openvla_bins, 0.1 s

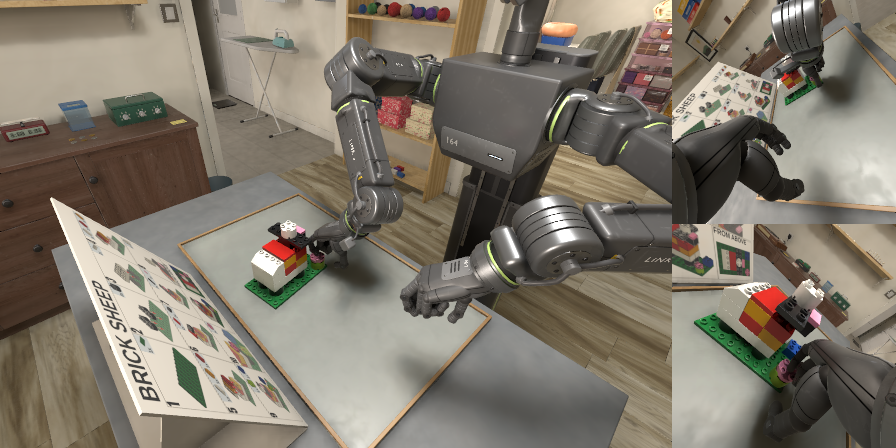R -20 83 732, -6 83 55, -80 -37 48, 27, tips 13 12 91, 13 67 91, 5 37 62, -8 34 55, -18 33 50. L 146 130 500, -1 81 59, 95 19 -25, 40, tips 12 -12 104, 20 -65 105, 5 -66 105, -8 -33 55, -18 -32 50. Base. Camera 535, 1 -81 -59

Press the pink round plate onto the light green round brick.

128 129 129 128 128 128 88 128 128 128 128 128 128 128 128 128 128 128 128 128 128 128 128 128 128 128 128 128 128 128 128 128 128 128 128 128 128 128 128 128 128 128 128 128 128 128 128
